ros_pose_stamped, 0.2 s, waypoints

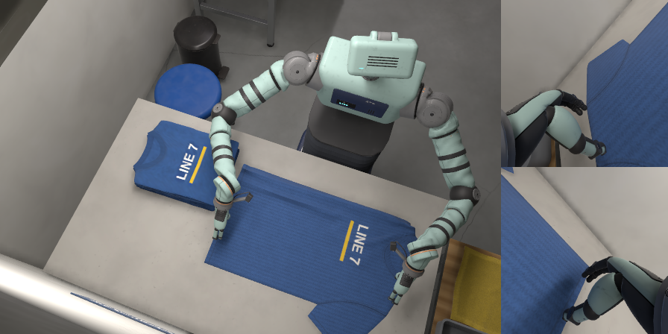R 646 -301 58, 0 0 -100, 100 0 0, 60, tips 13 3 105, 17 75 105, 4 76 106. L 636 307 58, 0 0 -100, -100 0 0, 61, tips 12 -3 104, 18 -76 105, 4 -76 105. Base. Camera 975 -47 1546, -36 -15 -92, -36 93 -2
right_pose: {position: {x: 0.6464, y: -0.3009, z: 0.0581}, orientation: {x: -0.707, y: -0.708, z: 0.001, w: 0.001}}
right_gripper: {position: 0.0601}
right_thumb: {thumb_x: 0.0127, thumb_y: 0.0031, thumb_z: 0.1046}
right_index: {index_x: 0.0175, index_y: 0.0754, index_z: 0.1052}
right_middle: {middle_x: 0.0035, middle_y: 0.0760, middle_z: 0.1055}
left_pose: {position: {x: 0.6358, y: 0.3068, z: 0.0585}, orientation: {x: -0.707, y: 0.707, z: 0.003, w: 0.000}}
left_gripper: {position: 0.0605}
left_thumb: {thumb_x: 0.0122, thumb_y: -0.0026, thumb_z: 0.1043}
left_index: {index_x: 0.0179, index_y: -0.0756, index_z: 0.1051}
left_middle: {middle_x: 0.0037, middle_y: -0.0758, middle_z: 0.1052}
base: {forward: 0.0000, left: 0.0000, turn_left: 0.000}

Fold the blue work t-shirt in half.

right_pose: {position: {x: 0.6642, y: -0.3026, z: 0.0381}, orientation: {x: -0.707, y: -0.707, z: -0.001, w: -0.003}}
right_gripper: {position: 0.0606}
right_thumb: {thumb_x: 0.0128, thumb_y: 0.0029, thumb_z: 0.1049}
right_index: {index_x: 0.0173, index_y: 0.0762, index_z: 0.1053}
left_pose: {position: {x: 0.6529, y: 0.3069, z: 0.0385}, orientation: {x: -0.707, y: 0.707, z: 0.001, w: 0.004}}
left_gripper: {position: 0.0609}
left_thumb: {thumb_x: 0.0128, thumb_y: -0.0011, thumb_z: 0.1039}
left_index: {index_x: 0.0179, index_y: -0.0755, index_z: 0.1051}
left_middle: {middle_x: 0.0039, middle_y: -0.0762, middle_z: 0.1052}
base: {forward: 0.0003, left: 0.0001, turn_left: 0.001}
